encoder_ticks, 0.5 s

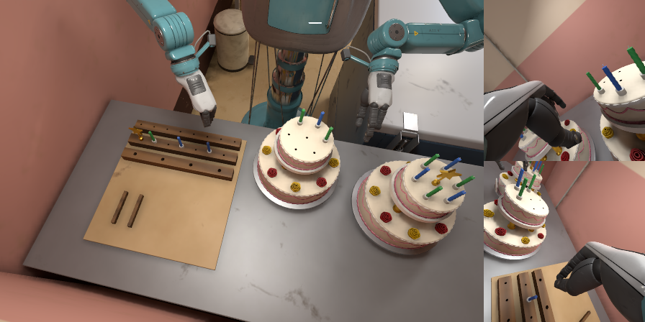R joints 81 48 -83 97 73 -53 14, 541 -182 223, 1 0 -100, 79 61 0, 0, tips 15 38 124, 17 50 125, 7 44 72. L joints 48 53 -64 131 0 -79 82, 494 209 235, 47 -3 -88, -88 -14 -46, 38, tips 15 -11 124, 15 -83 126, 6 -44 74. Torso joints 409. Base. Camera 948 3 842, -44 -10 -89, -22 98 0
2973,2595,1106,3150,2879,1448,2204,0,15,38,124,17,50,125,7,44,72,2592,2655,1321,3544,2051,1150,2978,38,15,-11,124,15,-83,126,6,-44,74,409,0,0,2048

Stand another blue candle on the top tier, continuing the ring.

2865,2585,1086,3089,2817,1555,2187,10,15,28,124,16,65,126,7,44,74,2592,2655,1321,3544,2051,1150,2979,38,15,-10,124,15,-83,126,6,-44,74,409,0,0,2048
